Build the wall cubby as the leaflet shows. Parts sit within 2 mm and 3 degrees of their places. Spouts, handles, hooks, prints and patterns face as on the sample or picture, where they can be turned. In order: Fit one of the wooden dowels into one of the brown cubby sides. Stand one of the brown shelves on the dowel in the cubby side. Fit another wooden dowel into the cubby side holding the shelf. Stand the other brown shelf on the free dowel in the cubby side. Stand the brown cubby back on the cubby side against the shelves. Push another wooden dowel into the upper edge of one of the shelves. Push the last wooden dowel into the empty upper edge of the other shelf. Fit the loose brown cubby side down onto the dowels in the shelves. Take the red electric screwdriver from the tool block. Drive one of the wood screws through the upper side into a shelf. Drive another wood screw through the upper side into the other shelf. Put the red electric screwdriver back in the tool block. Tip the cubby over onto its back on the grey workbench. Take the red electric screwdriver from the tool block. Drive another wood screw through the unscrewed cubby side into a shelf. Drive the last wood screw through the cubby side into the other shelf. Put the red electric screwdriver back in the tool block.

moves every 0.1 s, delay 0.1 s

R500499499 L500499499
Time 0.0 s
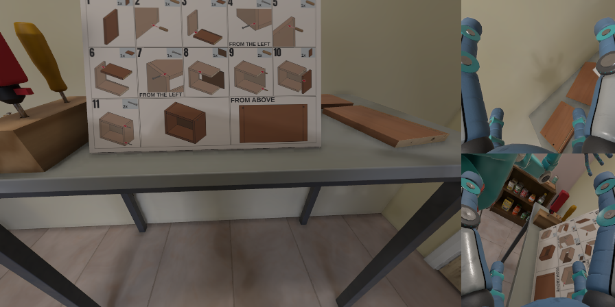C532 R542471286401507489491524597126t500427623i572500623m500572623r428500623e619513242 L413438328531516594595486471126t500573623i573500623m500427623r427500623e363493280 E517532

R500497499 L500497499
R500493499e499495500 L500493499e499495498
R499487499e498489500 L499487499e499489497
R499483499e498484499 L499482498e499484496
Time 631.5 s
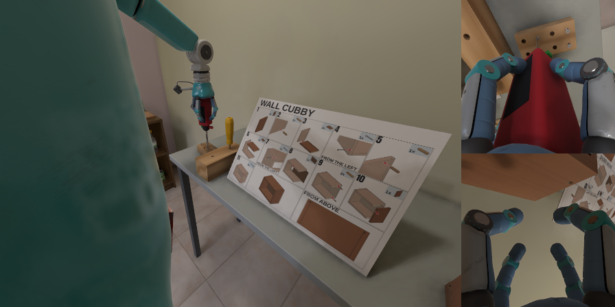C530 R595516259512564576438445556045t500471623i529500623m500529623r471500623e604467150 L475550409500600500407500538035t500525623i524500623m500476623r475500622e434463360 E560530

L499500499i461502473m501537475r537502475
L499492499i461502473m501537475r537502475
L499483500i461502473m501537475r537502475
L499475500i461502473m501537475r537502475
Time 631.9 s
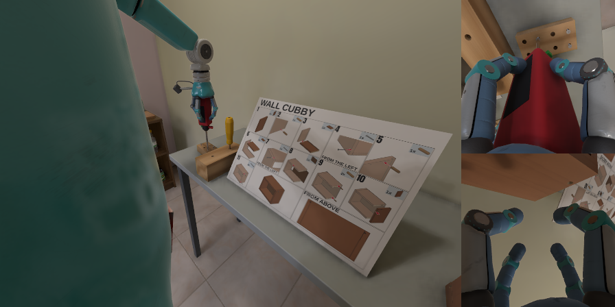C530 R595516259512564576438445556045t500471623i529500623m500529623r471500623e603466149 L475548409500600500408500538035t500525623i524500623m500476623r475500623e433462359 E560530

L499475499i461502473m501537475r537502475
L499478499i461502473m501537475r537502475
L500485499i461502473m501537475r537502475
Li461502473m501537475r537502475
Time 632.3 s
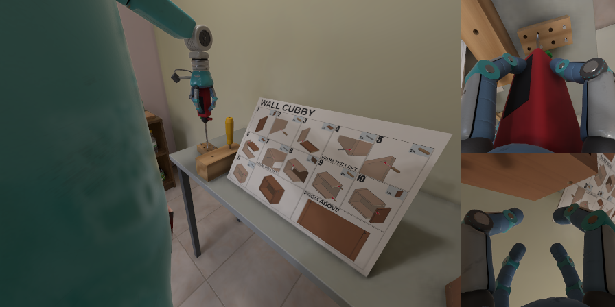C530 R595516259512564576438445556045t500471623i529500623m500529623r471500623e604466150 L475540409500600500408500538035t500525623i524500623m500476623r475500623e431459358 E560530

Li461502473m501537475r537502475
Li461502473m501537475r537502475
Li461502473m501537475r537502475
Li461502473m501537475r537502475 E492498
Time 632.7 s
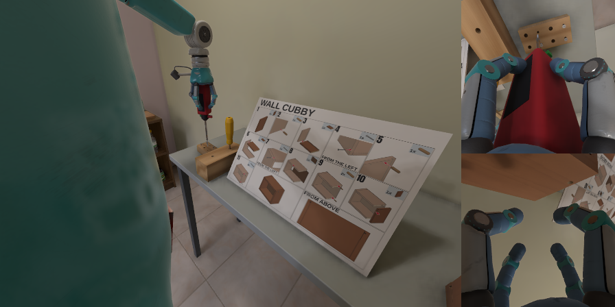C530 R595516259512564576438445556045t500471623i529500623m500529623r471500623e604467150 L475539409500600500408500538035t500525623i524500623m500476623r475500623e431459358 E560530

Li461502473m501537475r537502475 E470496
Li461502473m501537475r537502475 E438492
Li461502473m501537475r537502475 E404487
Li461502473m501537475r537502475 E377483
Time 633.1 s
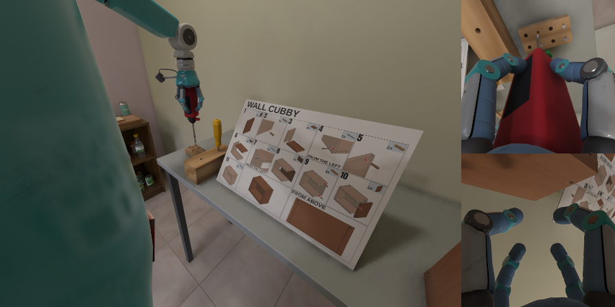C528 R587517278496564577427445542045t500471623i529500623m500529623r471500623e618467174 L438540399500600500402500518035t500525623i524500623m500476623r475500623e405459340 E547528

Li461502473m501537475r537502475 E359481
Li461502473m501537475r537502475 E354481
Li461502474m501537475r537502475 E362482
Li461502474m501537475r537502475 E381484
